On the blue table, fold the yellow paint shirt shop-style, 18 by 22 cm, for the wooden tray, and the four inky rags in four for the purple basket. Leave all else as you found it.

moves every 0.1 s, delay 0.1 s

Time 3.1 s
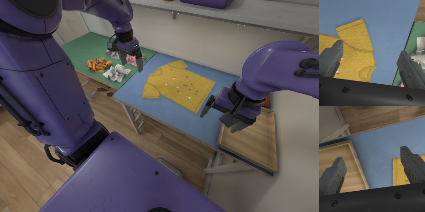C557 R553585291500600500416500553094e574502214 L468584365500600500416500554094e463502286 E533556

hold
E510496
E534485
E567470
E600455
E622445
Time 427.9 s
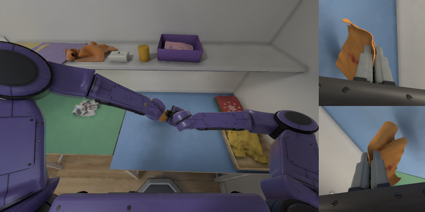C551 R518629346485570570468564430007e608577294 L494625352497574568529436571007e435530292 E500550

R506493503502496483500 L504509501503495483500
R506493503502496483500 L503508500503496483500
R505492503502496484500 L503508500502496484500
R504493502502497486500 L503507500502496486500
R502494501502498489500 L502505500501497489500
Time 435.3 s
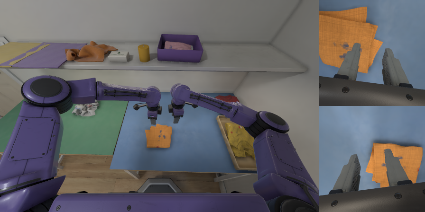C551 R527638339500600500521500402044e600587298 L493644338500600500508500600040e425553303 E500550

R510498502500476500500 L495514493
R509499502500476500500 L496514494
R509499502500476500500 L497514495
R509499502500476500500 L497514495
R510499502500476500500 L498514495e496508501
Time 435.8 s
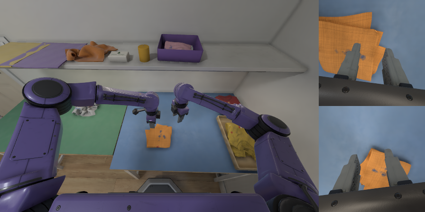C551 R530637340499600500550500413044e602589296 L492649336500600500508500600040e425555303 E500550

R510499501500476500500 L498514495
R509499501500476500500e504508495 L498514495
R509499501500476500500 L498514496
R509499502500476500500 L498515496
R510500502500476500500 L499515497
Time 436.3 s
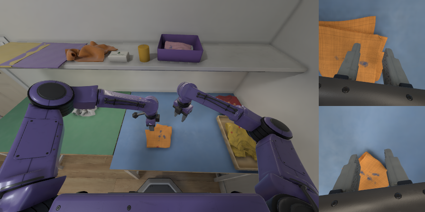C551 R534637341499600500576500435044e604592294 L491655334500600500508500600040e424558304 E500550

R508500501500478500500 L499513498
R507500501500482500500 L499510499
R504500500500488500500 L499507499
hold
R501500500500497500500
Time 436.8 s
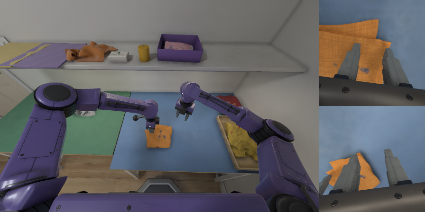C551 R537637341499600499590500456044e605592293 L490659333500600500508500600040e425560305 E500550

hold
hold
hold
hold
L500502499
L500505499
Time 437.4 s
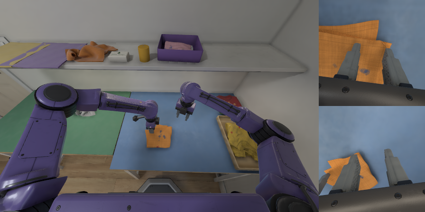C551 R537637341499600499591500458044e605592293 L490659333500600500508500600040e425560305 E500550

L500507499
L500508500
L501507500
L501507499
L500507499
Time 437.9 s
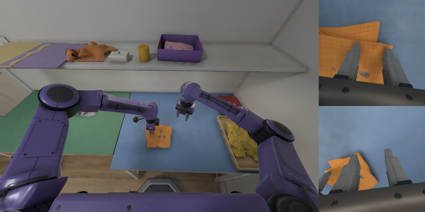C551 R537637341499600499591500458044e605592293 L491662333500600500508500600040e426562305 E500550

L500507499
hold
hold
hold
L500501500500500500490
L500502500500500500490
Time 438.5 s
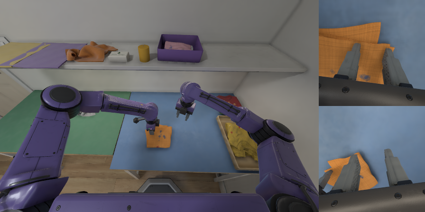C551 R537637342499600499591500458044e605592293 L491664333500600500508500600040e426563305 E500550

L500502500500500500490
L500503500500500500490
L500503500500500500490
L500502500500500500490
L500503501500500500490
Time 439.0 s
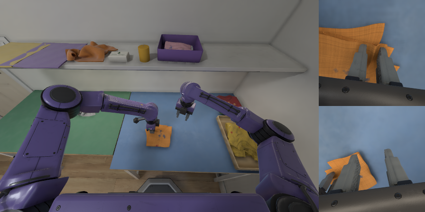C550 R537637342499600500591500458044e605592293 L491664333500600500508500600018e426563306 E500550

L500503501500500500495
L499503500500500500495
hold
hold
hold
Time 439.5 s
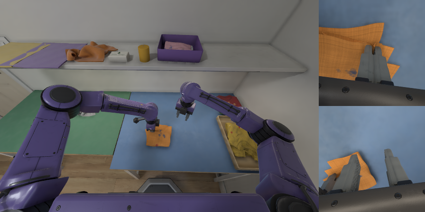C551 R537637342499600500591500458044e605592293 L491664333500600500508500600003e426563305 E500550

hold
hold
hold
hold
hold
hold
hold
hold
hold
hold
hold
hold
hold
hold
hold
hold
hold
hold
hold
L500504500
hold
L499503500
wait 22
R498500501500496500500 L500500500501500500500
R497500502500491500500e496505501 L500497500503500500500
R495500503501485500500 L500493500504500500500
R494500504501481500500 L500489499505500500500
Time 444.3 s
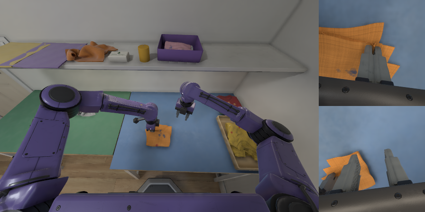C551 R536637342499600500595501468044e604593293 L491663332500600503509497600003e426561305 E500550

R493500503501478500500 L501486498506500500500
R493500503500477500500e491506504 L501485497506500499500
R492500503500476500500e490507504 L502486496506500499500
R491500503500476500500e490507504 L502487496506500499500
R491500503501476500500e491505504 L502487496508500500500
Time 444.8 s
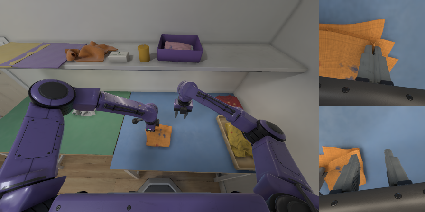C551 R534637343499600500600501496044e601596295 L491658331501599511508489599003e425556303 E500550

R491500501501476500500e491506503 L503488495510500500500
R491501501501476500500e491507503 L504488493511500499500
R491501500500476500500e490507503 L506488491512500499500
R490502501500476500500e490507503 L507489489513500499500
R489502501500477500500e489507503 L508489488514500499500
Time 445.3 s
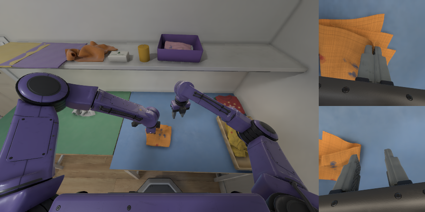C551 R530637344500600500595500530044e597598296 L493653329502597526508474596003e427549302 E500550

R489503501500477500500e488508503 L509490487514500498500
R488504500500476500500 L509491487514500498500
R487504501500476500500 L509494487514500498500
R486504501501476500500 L508496487514500499500
R485505500501476500500 L508497488513500499500
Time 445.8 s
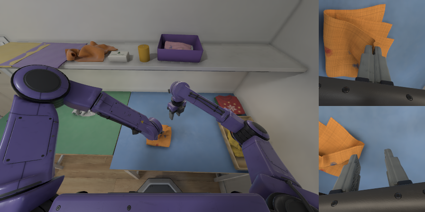C551 R525639344500600500581500559044e592601297 L496650324504590544507456589003e433543300 E500550

R483506499500476500500e484511502 L509498489513500499500
R481508498500476500500 L509499489512500499500
R479509498500477500500 L509499489512500499500
R478511497500477500500 L509499489512500499500
R478511497500477500500 L509499489512500499500e525505502
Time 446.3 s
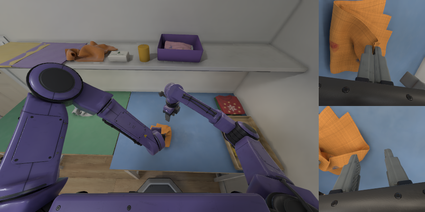C551 R517642344500600500557500582044e586605298 L500649319505581559507441580003e442543301 E500550

R481510497500480500500 L508499491510500499500
R484508498501484500500 L507499493508500499500
Re491508498 L504499496
R495503499
hold
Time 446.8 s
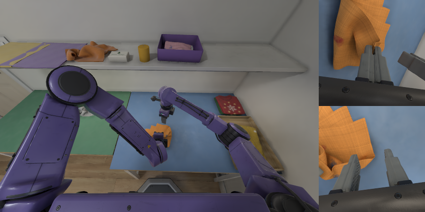C551 R512645343500600500539500592044e580608298 L502649317505574567506433574003e449544301 E500550

hold
hold
R495503498499499501496
R491506497499498501500
R485511496498496501500
R481516495498495500500
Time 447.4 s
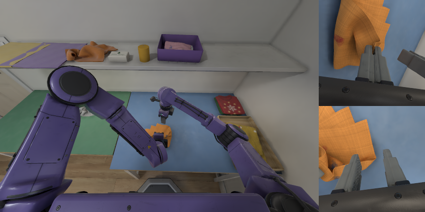C551 R510646342499600500538501593040e578609298 L502649317505574567506433574003e449544301 E500550

R480520494498495500500
R480523493498496501500e483513495
R483525494e485515493
R485525494e487515493
R489522495e490512494
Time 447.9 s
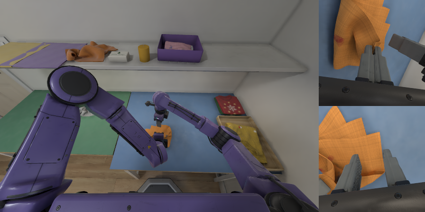C551 R502655340499600497532504595040e572614296 L502649317505574567506433574003e449545301 E500550

R493518496
R496511498
hold
hold
hold
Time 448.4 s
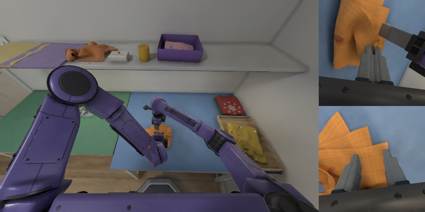C551 R500660339498600497532504595040e570616295 L502648317505574567506433574003e449544301 E500550

hold
R500501500
R500504500
R500506500
R500507500
R500507500
R500507500
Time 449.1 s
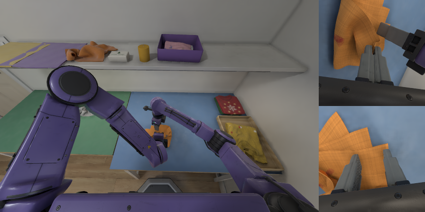C551 R500662339498600497532504595040e570616294 L502648317505574567506433574003e449544301 E500550

R500507500
R500505500
hold
hold
R500501500500500500490
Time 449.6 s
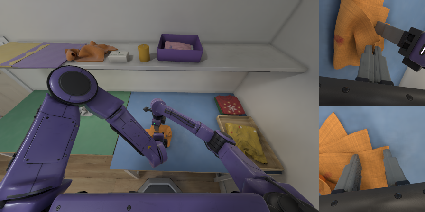C551 R500664339498600497532504595040e570617294 L502648317505574567506433574003e449544301 E500550

R500502500500500500490
R500503500500500500490
R500503500500500500490
R501503500500500500490
R501503500500500500490
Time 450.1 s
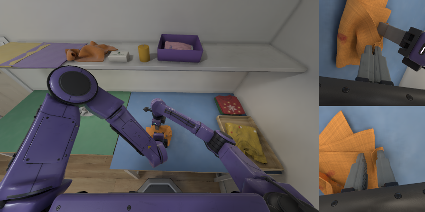C551 R500664339498600497532504595020e570617294 L502648317505574567506433574003e449544301 E500550

R501504500500500499495
R501504500500500499495
hold
R500503499
hold
hold
